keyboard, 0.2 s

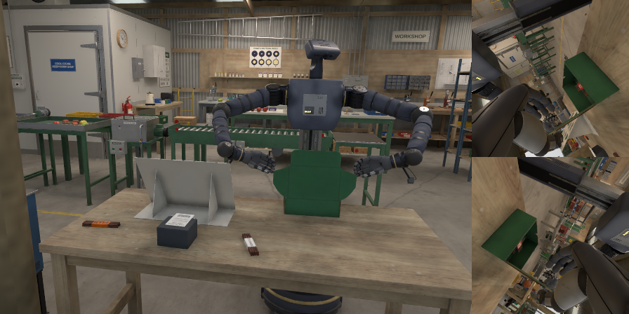R 158 411 1506, 81 34 -48, 47 13 87, 40, tips 15 20 125, 21 74 125, 4 74 125, -13 75 122, -27 76 109. L 558 410 1457, -90 34 -28, 25 -14 -96, 39, tips 15 -20 124, 21 -74 125, 4 -74 125, -12 -74 121, -28 -76 110. Base. Camera 611, 0 23 97, 100 -2 0

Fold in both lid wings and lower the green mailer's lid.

R> d7 f3 s4 x10 thumb 0 3 0 index 0 -4 0 middle 0 -6 0 ring 0 -3 0 little 0 -3 0 L> a8 f4 s3 x8 thumb 0 -4 0 index 0 4 0 middle 0 4 0 ring 0 3 0 little 0 2 0
